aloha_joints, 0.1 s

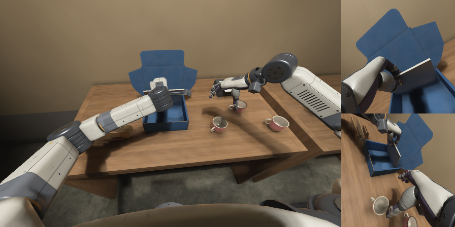R joints 47 68 -35 116 83 -72 -1, 501 -281 991, 0 0 -100, 77 64 0, 96, tips 15 -12 123, 21 106 124, 4 106 125, -13 107 122, -28 104 102. L joints 60 15 -71 101 0 -86 76, 633 -22 959, 47 -4 -88, -88 -6 -47, 0, tips 14 -38 124, 24 -52 126, 6 -54 125, -10 -42 56, -22 -42 51. Torso joints 669. Base. Camera 127 -8 1377, 65 -7 -76, -10 -99 0
[1.049, 0.257, -1.234, 1.756, 0.001, -1.495, 1.318, 0.00, 0.014, -0.038, 0.124, 0.024, -0.052, 0.126, 0.006, -0.054, 0.125, -0.010, -0.042, 0.056, -0.022, -0.042, 0.051, 0.820, 1.184, -0.617, 2.020, 1.440, -1.254, -0.010, 1.00, 0.015, -0.012, 0.123, 0.021, 0.106, 0.124, 0.004, 0.106, 0.125, -0.013, 0.107, 0.122, -0.028, 0.104, 0.102, 0.669, 0.000, 0.000, 0.000]

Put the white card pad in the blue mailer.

[0.935, 0.299, -1.366, 1.811, -0.326, -1.452, 1.490, 0.00, 0.017, -0.055, 0.118, 0.021, -0.042, 0.122, 0.005, -0.048, 0.121, -0.011, -0.042, 0.057, -0.021, -0.042, 0.051, 0.817, 1.185, -0.618, 2.020, 1.438, -1.251, -0.011, 1.00, 0.015, -0.012, 0.123, 0.021, 0.106, 0.124, 0.004, 0.106, 0.125, -0.013, 0.107, 0.122, -0.028, 0.104, 0.102, 0.671, 0.000, 0.000, 0.000]
